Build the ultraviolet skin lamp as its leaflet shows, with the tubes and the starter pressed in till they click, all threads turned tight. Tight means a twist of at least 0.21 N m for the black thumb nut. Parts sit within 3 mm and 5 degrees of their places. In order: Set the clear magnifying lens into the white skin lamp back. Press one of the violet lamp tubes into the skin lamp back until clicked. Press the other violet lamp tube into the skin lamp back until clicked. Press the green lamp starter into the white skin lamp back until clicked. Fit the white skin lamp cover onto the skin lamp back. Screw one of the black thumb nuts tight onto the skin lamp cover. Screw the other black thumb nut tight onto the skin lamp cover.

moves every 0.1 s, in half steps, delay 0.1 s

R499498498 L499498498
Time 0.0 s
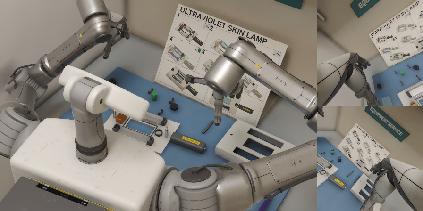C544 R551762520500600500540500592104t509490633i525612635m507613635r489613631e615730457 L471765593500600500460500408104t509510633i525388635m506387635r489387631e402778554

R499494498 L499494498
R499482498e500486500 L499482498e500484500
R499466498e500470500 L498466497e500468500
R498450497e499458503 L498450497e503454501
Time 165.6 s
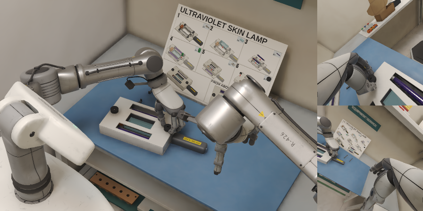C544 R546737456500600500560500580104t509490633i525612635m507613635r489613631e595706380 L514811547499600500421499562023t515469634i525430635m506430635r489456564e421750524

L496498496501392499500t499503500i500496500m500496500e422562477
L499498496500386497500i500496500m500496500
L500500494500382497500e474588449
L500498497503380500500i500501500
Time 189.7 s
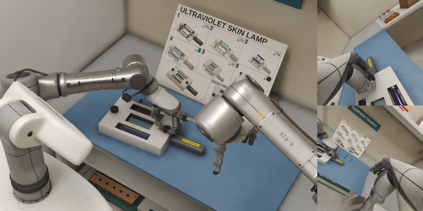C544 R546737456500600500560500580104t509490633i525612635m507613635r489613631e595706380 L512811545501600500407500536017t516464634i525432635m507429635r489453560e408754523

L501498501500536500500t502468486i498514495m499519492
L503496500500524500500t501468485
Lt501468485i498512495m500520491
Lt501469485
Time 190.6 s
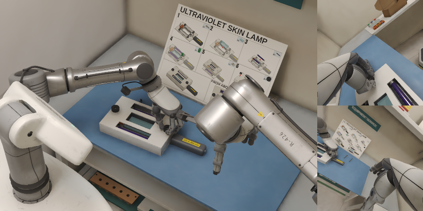C544 R546737456500600500560500580104t509490633i525612635m507613635r489613631e595706380 L512811545501600500416501554014t516463633i525436634m504429635r489453560e414752524

L499498499500500500500t499469486
Lt499469486
Lt499469486i499512496
Lt498469486
L499498499500500500500t498469486i498511496
Lt498469486
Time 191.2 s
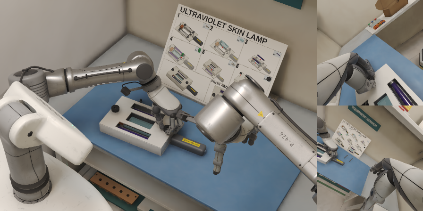C544 R546737456500600500560500580104t509490633i525612635m507613635r489613631e595706380 L512811545501600500416501554014t516463633i526436634m505428636r489453560e413752524

Lt498469486
Lt498469486m501522490
Lt497470486
Lt498484494i499505498m501511495
Lt500499500i500501500m499500500
Lt500501500i500499500
Lm500499500
Li500499500
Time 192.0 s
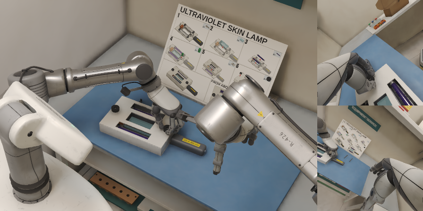C544 R546737456500600500560500580104t509490633i525612635m507613635r489613631e595706380 L512811545501600500415501553017t516464634i526435634m504427636r489453560e413752524

Lt500501500i500499500m501500500
Lt499505500i500495500m500496500
Lt499509500i500492500m501495499r500502505
Li499491500m502496499
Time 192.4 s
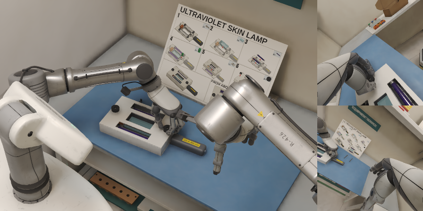C544 R546737456500600500560500580104t509490633i525612635m507613635r489613631e595706380 L512811545501600500416501553022t516467634i526433634m505425636r489453560e413752524

Lt499504501i500496501m502500500r500501506
L497482492501506501500t499504501i500496501m501498500r500501506
L493452482501508501500t499506500i500494500m500495500r500501505
L486428463t499508500i500491500m500491500r500501504
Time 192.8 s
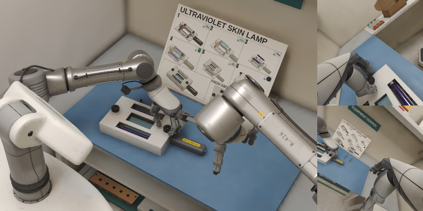C544 R546737456500600500560500580104t509490633i525612635m507613635r489613631e595706380 L512809544500600500417500556038t514476634i526423635m507420635r489456569e413752524

L471418441t498510500i500490500m500490500r500501502
L467424431i500492500m500494500
L470436437i500496500m500498500
L478458456m500501500
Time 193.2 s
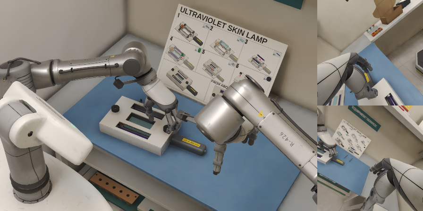C544 R546737456500600500560500580104t509490633i525612635m507613635r489613631e595706380 L507793533501600501417500556059t513486634i526412635m507410635r489457571e404747527

L490482479
hold
hold
hold
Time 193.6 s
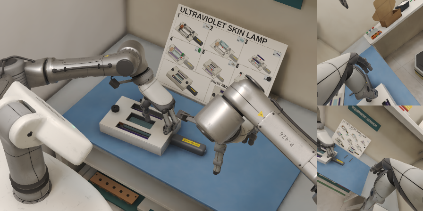C544 R546737456500600500560500580104t509490633i525612635m507613635r489613631e595706380 L505790529500600501417500556059t512487634i526411635m507411635r489457571e401745527

hold
hold
L499498496
hold
hold
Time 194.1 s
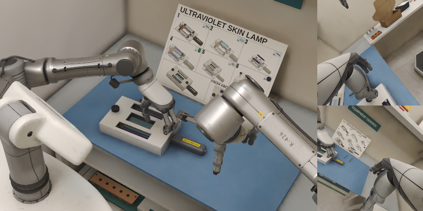C544 R546737456500600500560500580104t509490633i525612635m507613635r489613631e595706380 L505789529500600500417500556059t512487634i526411635m507411635r489457571e401745527

hold
hold
hold
hold
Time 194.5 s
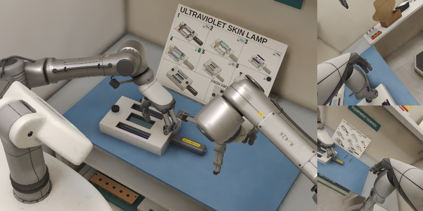C544 R546737456500600500560500580104t509490633i525612635m507613635r489613631e595706380 L505790528500600500417500557059t512487634i526411635m507411635r489457571e401745527

hold
hold
hold
hold
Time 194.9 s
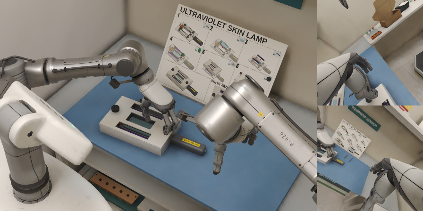C544 R546737456500600500560500580104t509490633i525612635m507613635r489613631e595706380 L505790528500600500418500557059t512487634i526411635m507411635r489457571e401745527

done
